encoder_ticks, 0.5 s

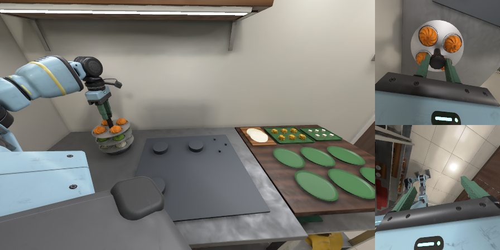R joints 44 124 12 120 -47 96 -149, 314 -386 1153, 0 0 -100, 0 -100 0, 110. L joints 88 114 -52 85 101 -100 -58, 244 716 1044, 0 0 -100, -55 -83 0, 36. Torso joints 387. Base. Head 49 32. Camera 181 67 1312, 56 64 -52, 75 -66 0
2554,3459,2180,3416,1517,3138,354,110,3046,3344,1455,3010,3201,910,1389,36,387,0,0,2048,2603,2407

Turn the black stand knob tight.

2555,3460,2182,3416,1518,3139,355,110,3093,3335,1432,3013,3180,890,633,27,386,0,0,2048,2603,2407
